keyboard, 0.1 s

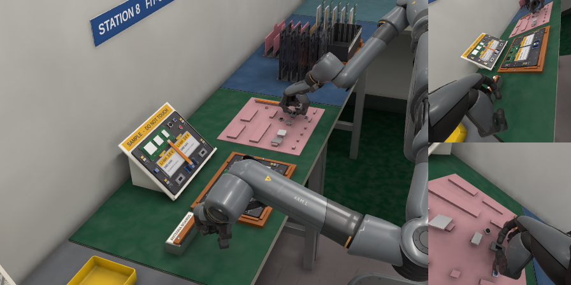R 235 855 1527, 0 100 0, -81 0 58, 4, tips 17 31 108, 25 59 110, 6 44 69, -13 40 61. L -31 793 851, 0 100 1, 42 0 -91, 9, tips 17 -28 107, 26 -64 109, 6 -44 74, -13 -40 66. Base. Camera 869, -3 53 85, 100 5 0

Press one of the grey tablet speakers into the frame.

R> a3 r11 s8 x4 thumb 0 1 0
